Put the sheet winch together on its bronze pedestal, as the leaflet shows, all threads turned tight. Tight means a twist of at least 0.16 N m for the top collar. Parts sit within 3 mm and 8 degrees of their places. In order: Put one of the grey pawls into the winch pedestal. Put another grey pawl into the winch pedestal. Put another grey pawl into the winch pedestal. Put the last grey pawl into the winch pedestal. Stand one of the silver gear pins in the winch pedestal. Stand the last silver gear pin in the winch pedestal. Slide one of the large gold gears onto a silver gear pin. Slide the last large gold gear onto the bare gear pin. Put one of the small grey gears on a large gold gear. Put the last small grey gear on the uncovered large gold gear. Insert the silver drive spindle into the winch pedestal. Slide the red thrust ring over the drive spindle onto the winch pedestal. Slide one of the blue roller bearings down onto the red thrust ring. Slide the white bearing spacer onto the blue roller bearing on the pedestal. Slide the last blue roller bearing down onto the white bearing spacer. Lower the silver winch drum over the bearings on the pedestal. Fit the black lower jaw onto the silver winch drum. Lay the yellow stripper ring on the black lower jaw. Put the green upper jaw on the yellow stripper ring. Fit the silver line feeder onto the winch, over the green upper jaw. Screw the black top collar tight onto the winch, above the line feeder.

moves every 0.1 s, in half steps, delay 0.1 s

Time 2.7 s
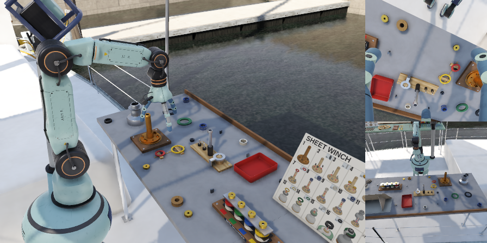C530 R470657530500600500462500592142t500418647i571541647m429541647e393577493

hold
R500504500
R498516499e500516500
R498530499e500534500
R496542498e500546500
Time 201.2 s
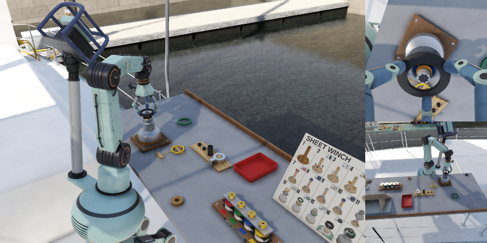C530 R443692620500600500587500549070t500456646i536518646m461524646e416611539

R503524499
R503516499
R501516498
R501520498
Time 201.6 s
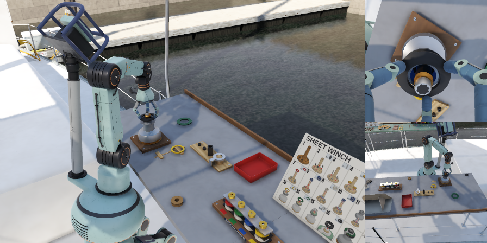C530 R443698620501600500587499549070t500456646i536518646m461524646e417611540

R502522501
R500522500
R500514500
hold
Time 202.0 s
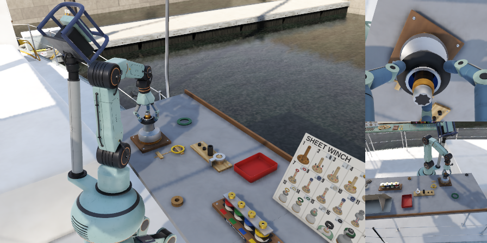C530 R444703620501600500587499549070t500456646i536518646m461524646e417611541

R500506500
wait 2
Rt500524494i468484487m533479487
Rt500506500i491497499m512492498
Rt500492501i508507501m495501500
Rt500490501i511509501m493503500
Rt500489500i513511500m491503500
Rt500491500i507505499m492503500
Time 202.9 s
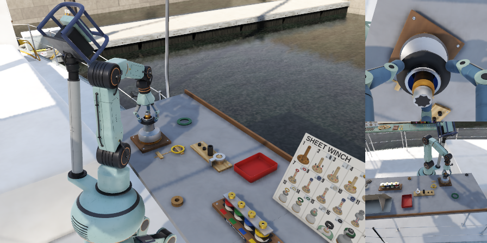C530 R444703620501600500587499549079t500452646i541523647m459524646e417611541

Ri502501500
Rt500501500i499499500m500500501
Rt500503500m502499500
hold
hold
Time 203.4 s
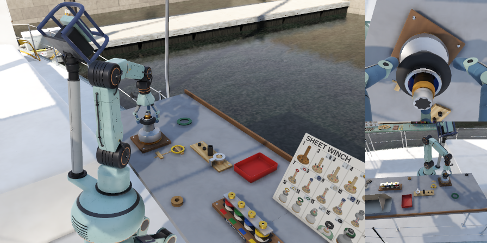C530 R444703620501600500587499549092t500446646i546527646m453527647e417611542

Rm501500500
R501496498t500498500i502501500m498502500
R504482495
R513468491502500501500
R534472478500500504500
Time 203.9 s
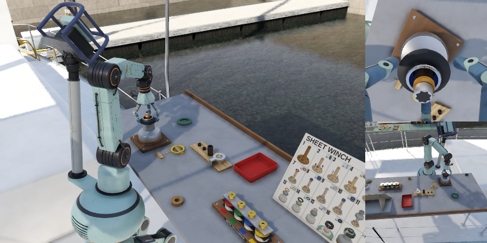C530 R444701619501600500587499549094t500445646i548528646m452528646e417611541

R558486465499500506500
R577512459499500506500
R581536454497500505500
R576556451
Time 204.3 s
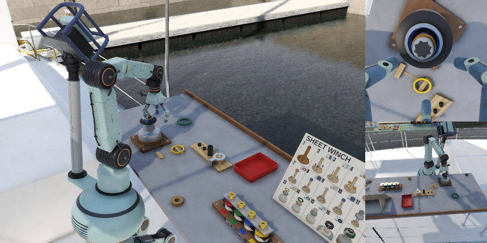C530 R458700611496600500587503549095t500444646i548528646m452528646e412611542

R570572449
R564582448498500495500
R556584451499500493500
R547576456501500494500
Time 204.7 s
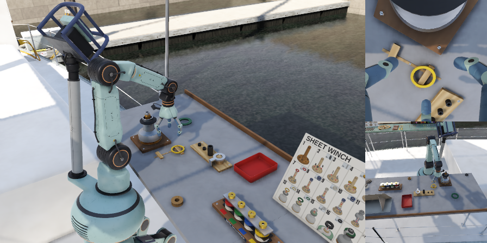C530 R472716600496600500587504549095t500444646i548528646m452528646e414611551

R540568461501500494500
R528550473
R517532483
R508516493499500497500
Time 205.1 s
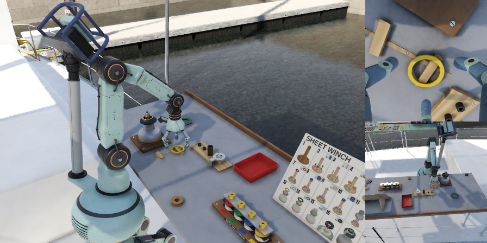C530 R480729593499600500587501549095t500444646i548528646m452528646e420612557

hold
hold
R500500500
R500502500t500506500i495497500m505497500
R499512502
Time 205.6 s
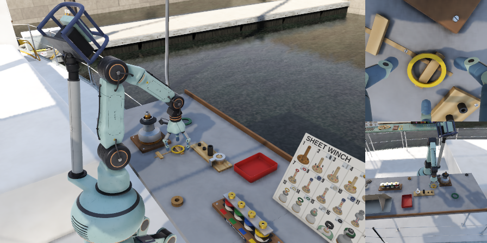C530 R481730592500600500587500549095t500444646i548528646m452528646e422612558

R497522505500502500500
R498522504t500509499i488493499m512493499
R499518502t500502500i497498500m502498500
R500512500t500498500i502501500m498501500
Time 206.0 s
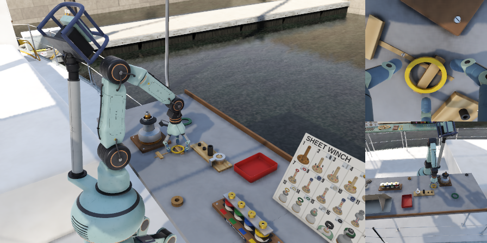C530 R480733593500600500588500548079t500452646i541524646m459524646e424613559

Rt500496501
hold
hold
Rt500505500i496497500m504498500
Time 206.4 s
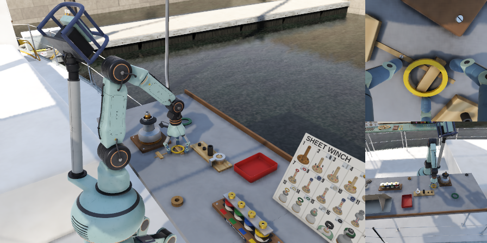C530 R480735593500600500588500548083t500450647i542525646m457525646e425613560

hold
Rt500505500i496498500m504498500
Rt500505500i496498500m504498500
Rt500505500i496498500m504498500
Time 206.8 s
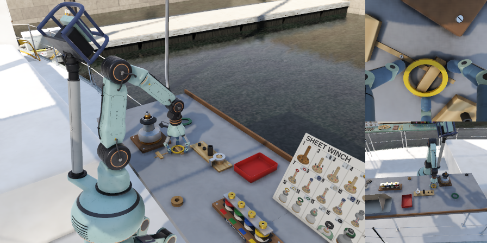C530 R480735593500600500588500548073t500456647i539522646m461523646e425613560

Rt500505500i496498500m504498500
Rt500505500i496498500m504497500
Rt500502500i499499500m501499500
Rt500505499i494496499m506496499
Rt500508498i490494498m510494498
Rt500509497i488493497m512493497
hold
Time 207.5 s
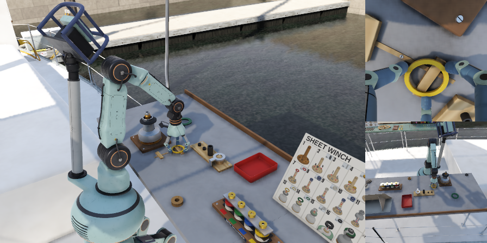C530 R480735593500600500588500548065t500460647i535520646m464521646e425613560

hold
hold
R496478503
R492452507
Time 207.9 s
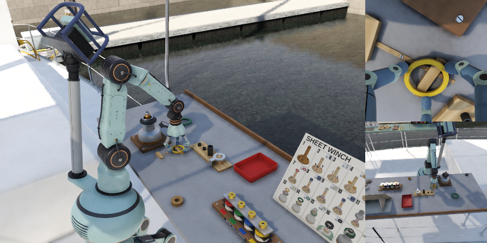C530 R480735593500600500588500548064t500461646i535520646m465521646e425613560

R476430518500498500500
R460418530499496502500
R448410540499496502500
R447406543499496502500
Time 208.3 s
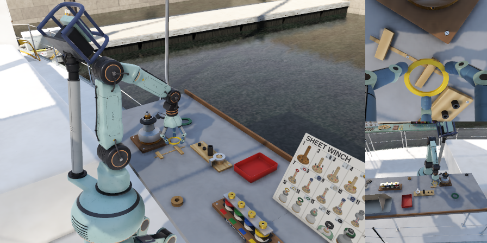C530 R477724595500600500587500549064t500461646i535520646m465521646e416611553

R444406544499496502500
R444408544498496504500
R447416542
R452428537
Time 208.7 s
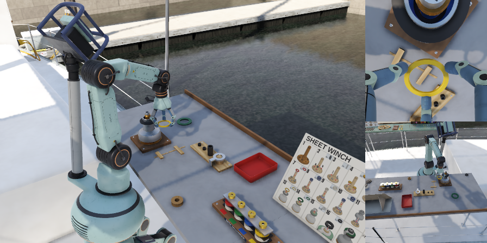C530 R463701606500600499586501552064t500461646i535520646m465521646e410611543

R458446529
R462468524499502502500
R455490525502504501500
R444504529503506499500
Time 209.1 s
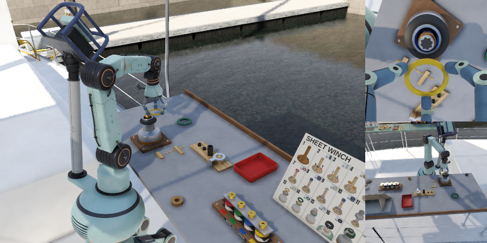C530 R454689613499600498586502551064t500461646i535520646m465521646e412611539

R451510524503504499500
R466510517503502499500
R482506509
hold
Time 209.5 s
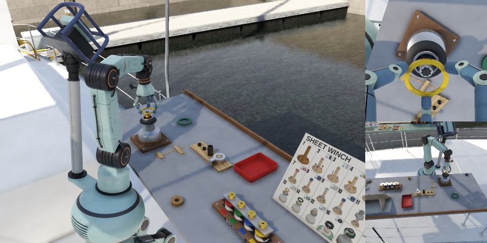C530 R445690618500600499587500549064t500461646i535520646m465521646e415611537

hold
hold
hold
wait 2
R497520501
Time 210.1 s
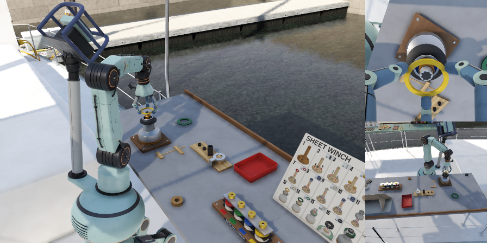C530 R443690619500600500587500549064t500461646i535520646m465521646e416611537

R496540500503502499500
R497540501t500508499i490492498
R500532500501500498500
R503524499
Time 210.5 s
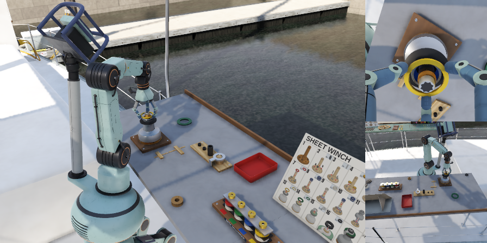C530 R443697619501600501588499548065t500460646i535520646m465521646e416611538

R504516497
R503516499
R500514500t500509498i489494497m510494498
R500510500
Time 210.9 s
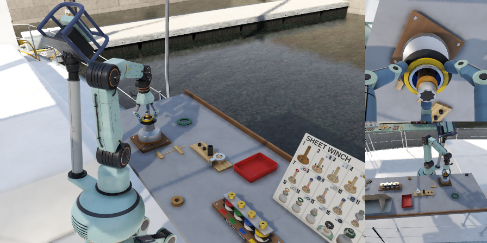C530 R443702619501600501588498548065t500460647i535519646m465521646e416611539

hold
hold
Rt500505499i494497499m505497499
Rt500499500i500500501m500500501
Rt500498500i502501500m498501500
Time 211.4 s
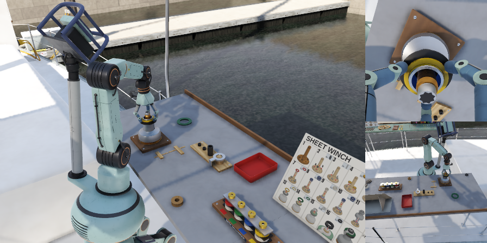C530 R443702618502600501588498548065t500460647i536519646m465521646e416611539

Rt500496500i503502500m497502500
Rt500495500i504503500m495503500
Rt500494500i504503500m495503501
Rm495502501
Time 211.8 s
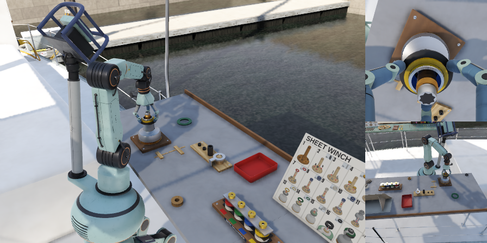C530 R443702618502600501588498548072t500456647i539521647m462522646e416611539

Rt500497500i501501500m499500500
Rt500501500
Ri499500500m501499500
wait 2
R502484510498502504500t500494500i505503500m495503500
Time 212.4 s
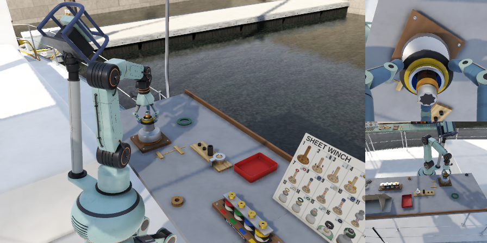C530 R443702618501600501588498548078t500453647i541523647m459523646e416611539

R506468525498502508500t500487500i511507500m489507500
R518470552497504512500
R532482579495508515500i507504500
R549500594500506509500
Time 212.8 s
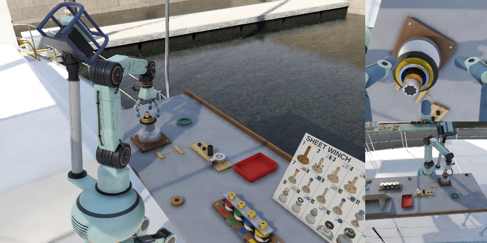C530 R446697627494600499589505545101t500441647i550529647m450529647e418611546

R562518595505500498500
R568538585506498492500
R575554575507498490500
R581566569504496491500
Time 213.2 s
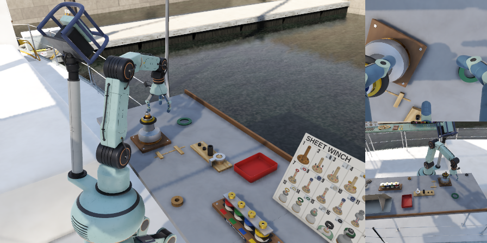C530 R459702646495600501589504545103t500440647i552530647m448530647e426615567

R581572562502496492500
R579574557
R579576552500498496500
R576572546
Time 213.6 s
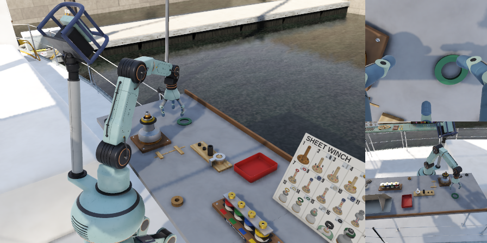C530 R477718659498600501588501547104t500440647i552530647m448530647e437624584

R564562539499498497500
R546546528
R529530518
R515514509
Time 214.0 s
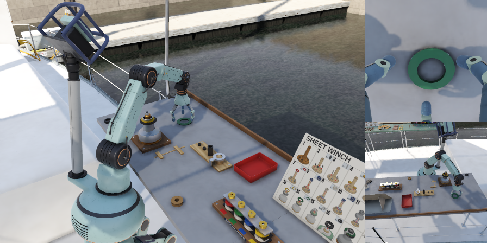C530 R490730666499600500588501548104t500440647i552530647m448530647e446635597

R505504503
hold
hold
R498514504499498497500
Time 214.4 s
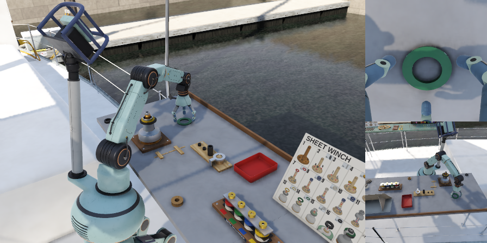C530 R491731667500600500588500548104t500440647i552530647m448530647e447637598

R499526506
R499518506
R499506502
hold
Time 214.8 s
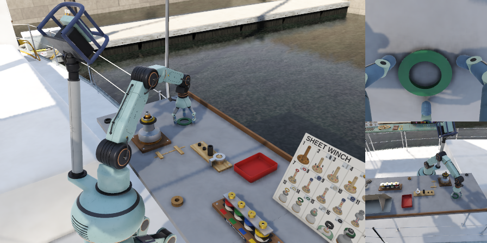C530 R491735668501600500587500549104t500440647i552530647m448530647e448638599

R500500500
R500502500
R500512500
R498518499
R498514499
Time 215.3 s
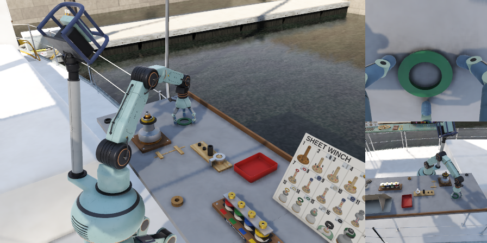C530 R491736668501600500587499548104t500440647i552530647m448530647e448639600

R500508500499500502500
R500508500
hold
Rt500507500i496498500m505497500
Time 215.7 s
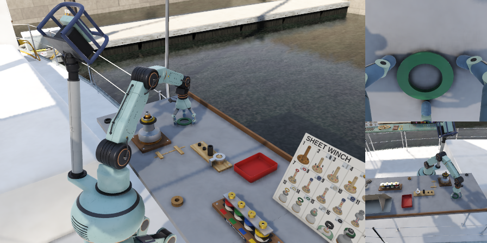C530 R491736668501600500587499548104t500440647i552530647m448530646e448639600

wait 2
Rt500503500i495497500m505497501
Rm506496501
Rt500502500i495497500
Rt500497500i495497500
hold
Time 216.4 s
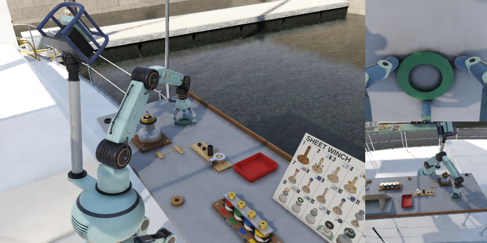C530 R491736668501600500587499548097t500444646i548528646m450529646e448639600

Ri495497500
Ri495497500m501500500
R498508499
Ri495497500
Ri495497501
hold
Ri495497501
hold
R498508499499500502500
Rt500510500i489494499m512493500
Rt500527497i470482492m533481495
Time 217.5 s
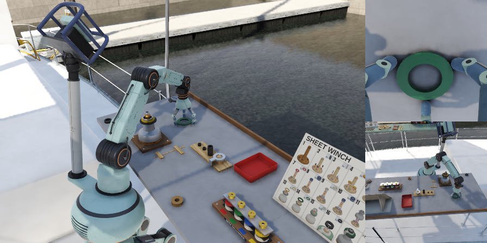C530 R491736668501600501588499548096t500442646i544526646m449529646e448639600

Rt500542490i454473479m550471482
R500508500t500543487i455474475m551470477
hold
Ri456475476
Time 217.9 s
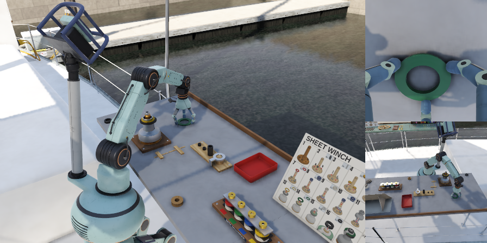C530 R491736668501600500588499548082t500449646i537521645m454526646e448639600

Rt500540488i460477479m549472479
Ri460478478
Ri459478477m545474478
R500512500
R500508500
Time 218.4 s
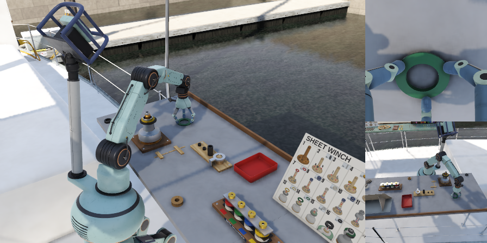C530 R491735668500600500588499548071t500455645i534518645m460524646e448638600

R500504500
R500498500
R500486500
R498472499
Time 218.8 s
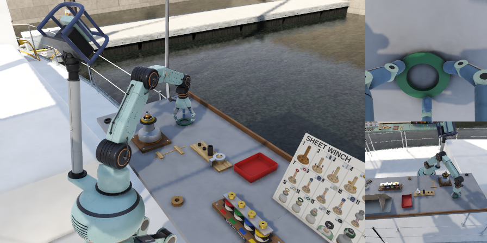C530 R491735668500600500588500548071t500455645i535518645m460524646e448638599

R489448490
R481424480
R473408472
R469402468
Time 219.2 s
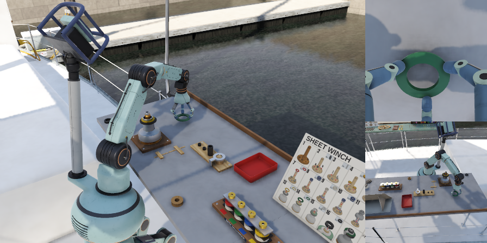C530 R488724666500600500588500548071t500455645i535518645m461524646e445633595

R464398463
R461398460
R457402456
R454408452
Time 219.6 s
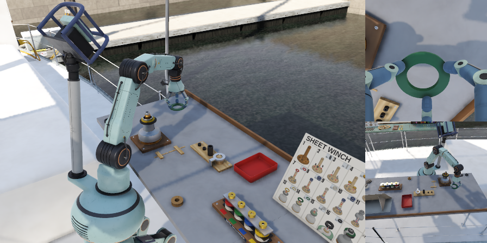C530 R481702658500600501588499548071t500455645i535518645m461524646e437624584

R449420448
R442436440
R436464435500500500500
R433490431
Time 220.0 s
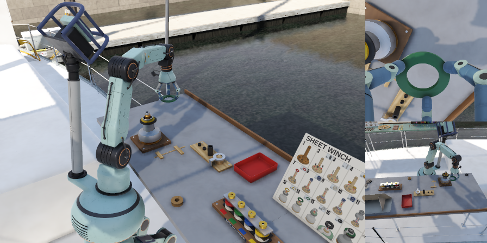C530 R470685647500600501588499548071t500455645i535518645m461524646e428616569

R428508427
R425516423
R432518428
R444516441
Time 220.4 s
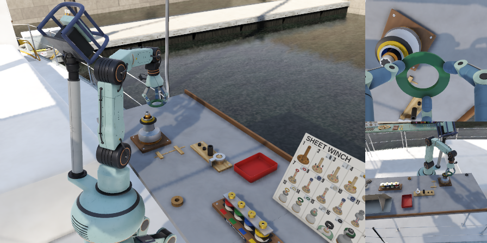C530 R454685631501600501588499548071t500455645i535518645m461524646e419611550

R459512456
R471510471
R486506487
R497502496498500499500
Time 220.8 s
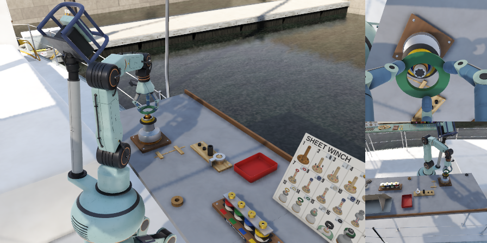C530 R444687621501600501587499548071t500455645i535518645m461524646e416611538

hold
hold
hold
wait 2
R497518501
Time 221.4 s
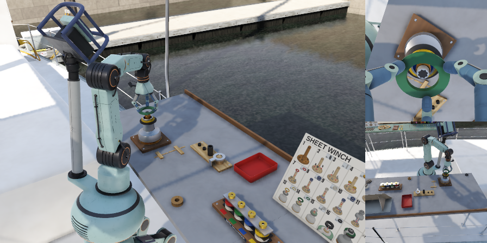C530 R444688620501600500588499548071t500455645i535518645m461524646e416611538

R497536501502500501500
R500538500
R501532498
R503522499
